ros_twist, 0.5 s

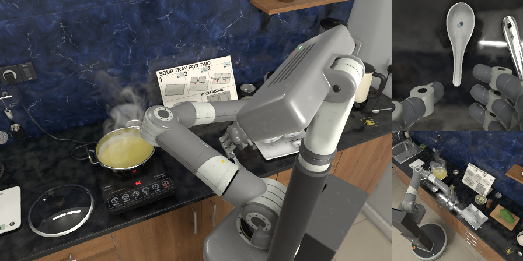R 401 -354 94, 23 -11 -97, 42 91 0, 36, tips 0 -31 176, 30 29 178, 0 28 178, -30 29 178. Base. Camera -147 517 1086, 50 -56 -66, -75 -66 -1

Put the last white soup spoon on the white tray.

twist: {linear: {x: 0.000, y: 0.004, z: -0.026}, angular: {x: -0.01, y: 0.00, z: -0.01}}
gripper: {position: 0.036}
thumb: {thumb_x: 0.000, thumb_y: 0.000, thumb_z: 0.000}
index: {index_x: 0.000, index_y: 0.000, index_z: 0.000}
middle: {middle_x: 0.000, middle_y: 0.000, middle_z: 0.000}
ring: {ring_x: 0.000, ring_y: 0.000, ring_z: 0.000}
cmd_vel: {linear: {x: 0.000, y: 0.000}, angular: {z: 0.000}}
